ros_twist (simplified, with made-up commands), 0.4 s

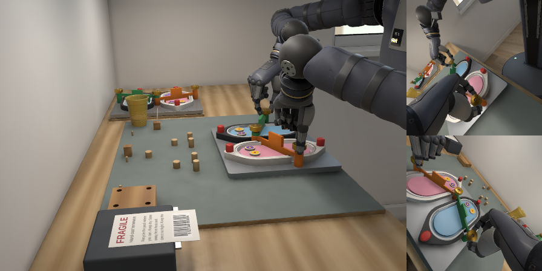R 419 -128 72, -1 0 -100, 93 38 -1, 11, tips 14 28 124, 15 65 125, 7 43 64, -10 41 57, -22 41 51. L 417 144 72, 0 0 -100, 26 96 0, 13, tips 15 -28 124, 15 -66 125, 7 -44 64, -10 -42 58, -21 -40 53. Base. Camera 682 869 360, -8 -94 -33, -99 10 -3

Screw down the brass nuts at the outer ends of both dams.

right_twist: {linear: {x: 0.001, y: -0.001, z: 0.002}, angular: {x: 0.02, y: -0.01, z: -1.12}}
right_gripper: {position: 0.000}
right_thumb: {thumb_x: 0.000, thumb_y: 0.000, thumb_z: 0.000}
right_index: {index_x: 0.000, index_y: 0.000, index_z: 0.000}
right_middle: {middle_x: 0.000, middle_y: 0.003, middle_z: -0.002}
right_ring: {ring_x: -0.002, ring_y: 0.003, ring_z: -0.003}
right_little: {little_x: -0.001, little_y: 0.002, little_z: -0.002}
left_twist: {linear: {x: -0.001, y: 0.000, z: 0.000}, angular: {x: -0.01, y: 0.01, z: -1.11}}
left_gripper: {position: 0.000}
left_thumb: {thumb_x: -0.003, thumb_y: -0.010, thumb_z: -0.004}
left_index: {index_x: 0.001, index_y: 0.011, index_z: -0.002}
left_middle: {middle_x: 0.000, middle_y: 0.000, middle_z: -0.003}
left_ring: {ring_x: 0.000, ring_y: -0.002, ring_z: -0.002}
left_little: {little_x: -0.001, little_y: -0.003, little_z: -0.001}
cmd_vel: {linear: {x: 0.000, y: 0.000}, angular: {z: 0.000}}
